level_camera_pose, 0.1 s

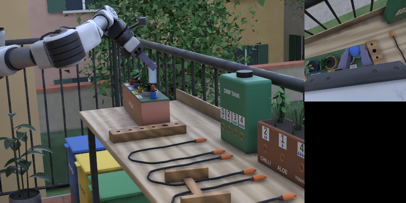R -13 247 1708, 65 75 12, 18 0 -98, 26. Base. Camera 467, -1 21 98, 100 5 0
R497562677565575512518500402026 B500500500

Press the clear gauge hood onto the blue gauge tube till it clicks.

R497566677565575512518501402018
